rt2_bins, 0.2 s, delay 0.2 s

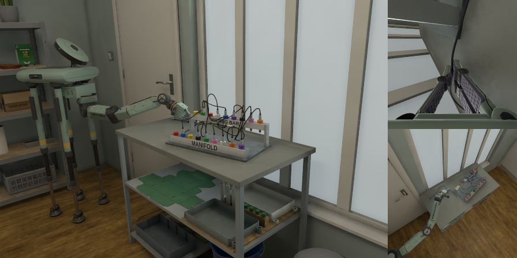R 1110 -112 839, 85 -7 -53, -53 4 -85, 3. Base. Camera 1815 -1765 1313, -38 88 -27, 92 39 -4

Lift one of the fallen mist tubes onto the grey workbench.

0 124 132 130 127 129 121 255 128 128 128
